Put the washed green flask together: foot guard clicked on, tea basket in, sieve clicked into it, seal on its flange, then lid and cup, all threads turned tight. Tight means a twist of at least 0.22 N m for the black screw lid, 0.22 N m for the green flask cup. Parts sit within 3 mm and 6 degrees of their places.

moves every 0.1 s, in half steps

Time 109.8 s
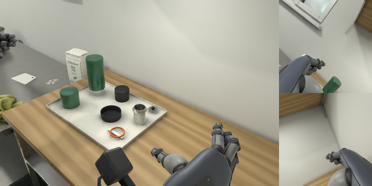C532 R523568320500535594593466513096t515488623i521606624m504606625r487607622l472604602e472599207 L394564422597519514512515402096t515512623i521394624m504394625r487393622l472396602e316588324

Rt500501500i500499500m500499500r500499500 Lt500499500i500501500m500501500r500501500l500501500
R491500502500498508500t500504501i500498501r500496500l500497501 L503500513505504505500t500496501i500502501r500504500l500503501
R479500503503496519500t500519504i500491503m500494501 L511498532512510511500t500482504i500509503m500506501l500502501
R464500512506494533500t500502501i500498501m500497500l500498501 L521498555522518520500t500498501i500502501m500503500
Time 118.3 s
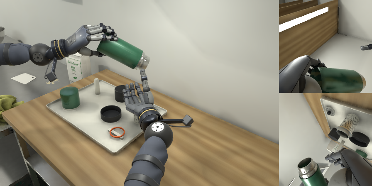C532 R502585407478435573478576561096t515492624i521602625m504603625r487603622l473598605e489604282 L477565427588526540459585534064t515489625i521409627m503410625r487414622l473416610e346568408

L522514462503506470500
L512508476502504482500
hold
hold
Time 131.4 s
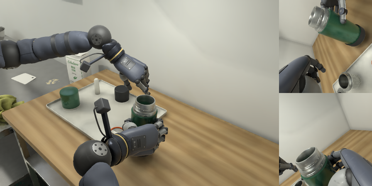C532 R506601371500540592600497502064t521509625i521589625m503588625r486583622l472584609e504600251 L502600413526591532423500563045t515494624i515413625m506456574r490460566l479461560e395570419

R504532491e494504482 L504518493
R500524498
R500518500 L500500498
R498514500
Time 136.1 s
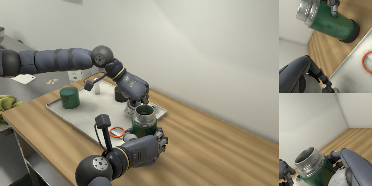C532 R506607369500539592600496502064t521509625i523588625m505588625r487584621l472584609e502601249 L503615413527591532423500563000t513467623i519457623m506456568r490460560l479460555e395576416

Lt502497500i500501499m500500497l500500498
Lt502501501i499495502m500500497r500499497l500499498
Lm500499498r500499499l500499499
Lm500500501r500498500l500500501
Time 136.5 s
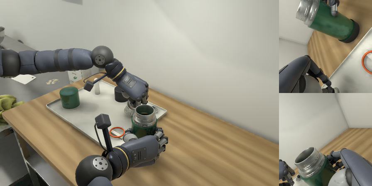C532 R506607369500539592600496502064t521509625i523588625m505588625r487584621l472584609e502601249 L503615413527591532423500563000t515468624i518454624m506456565r490459558l478459552e395576416

Lt501498500i500499500m500500502r500499502
Lt501493498i501506497
Lt501489496i501511495m500500499r499500500
L499486504t501495498i500503499m500500501r499500500
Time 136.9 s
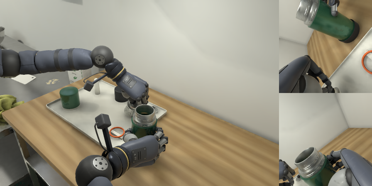C532 R506607369500539592600496502064t521509625i523588625m505588625r487584621l472584609e502601249 L503615413527591532423500563000t515465623i518455623m506456566r490458559l478460554e395576416

L496466507t500512501i498481504m500500504r500501503l500500502
L482454522t500526502i497461503m500501507r500501505
L465454541t500528501i498459501m500500506r500500504l501502504
L462464546m500500502r500499503
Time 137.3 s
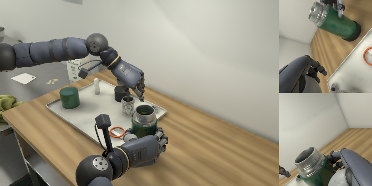C532 R506607369500539592600496502064t521509625i523588625m505588625r487584621l472584609e502601249 L498605419527591532423500563037t515490625i515418626m506457573r490459564l479461557e392572418

L468474537500498500500i500490498m500500502r500500502l501501503
Ri498470496r501493499 L482488522t500502500
Lr500501501
L501502502r500501501
hold
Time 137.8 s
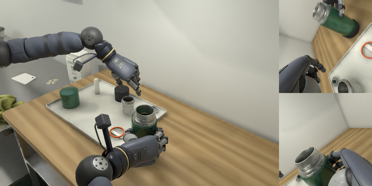C532 R506607369500539592600496502064t521509625i523588625m505588625r488584621l472584609e502601249 L494603423526591532422500563044t515494624i515413625m506457574r490460566l479461559e387569420

hold
L496502509500498502500
L486502521500494502500
L486502521
L493502511
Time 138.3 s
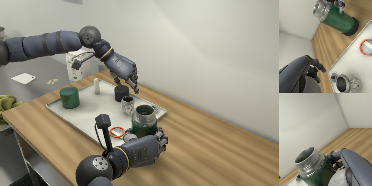C532 R506607369500539592600496502064t521509625i523588625m505588625r488584621l472584609e502601249 L492603426525591533420500561044t515494624i515413625m506457574r490460566l479461559e385569420

hold
hold
L504510501t500495500i500506500
L504522501
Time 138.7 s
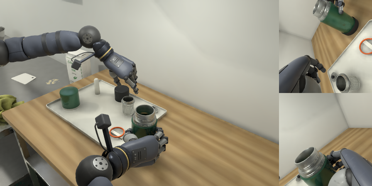C532 R506607369500539592600496502064t521509625i523588625m505588625r488584621l472584609e502601249 L492603426525591533420500561043t515493624i515414625m506457574r490460566l479461559e385569420

L503534503t500495500i500506500
L503538503t500496500i500506500
L502538500t500496500i500505500
L502538500i500505500
